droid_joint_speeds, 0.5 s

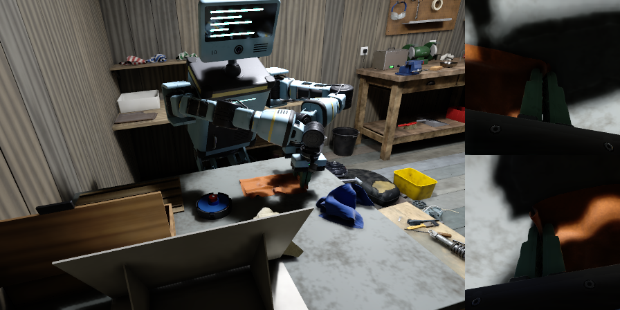R joints 123 -14 -113 40 -64 84 68, 568 69 15, -15 -2 -99, -30 -95 7, 4. L joints 118 32 -95 108 -97 80 -121, 483 98 15, 7 -6 -100, 31 95 -4, 4. Torso joints 360. Base. Camera 1285 -496 558, -84 34 -42, 40 91 -7

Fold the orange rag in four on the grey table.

[0.10, 0.13, 0.04, 0.24, 0.02, -0.02, 0.09, 0.97, 0.07, -0.03, 0.05, 0.02, 0.07, 0.08, 0.04, 0.99, 0.000, 0.000, 0.000, 0.000]
